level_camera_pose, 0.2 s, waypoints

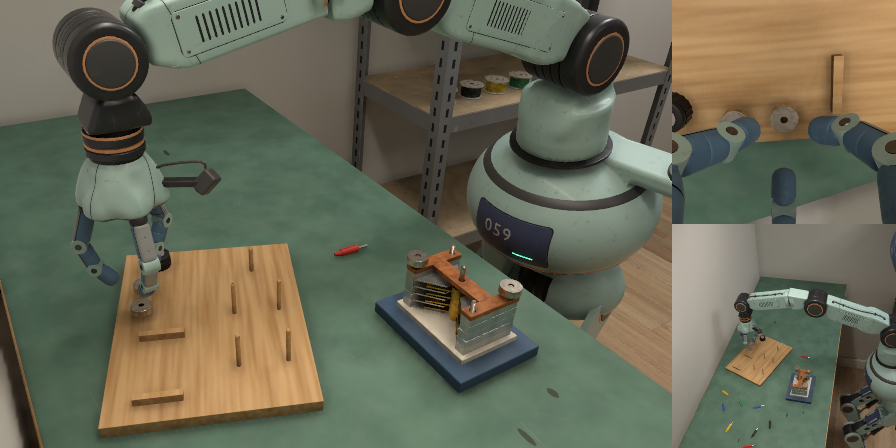R -215 423 581, 0 100 0, -40 0 -92, 38, tips 0 -27 147, 24 14 147, -23 13 147. Base. Camera 497, 2 52 86, 100 -3 0
R446606395500600500460500408038t500500500i500500500m500500500 B500500500

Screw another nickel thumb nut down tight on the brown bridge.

R446608395500600500458500409038
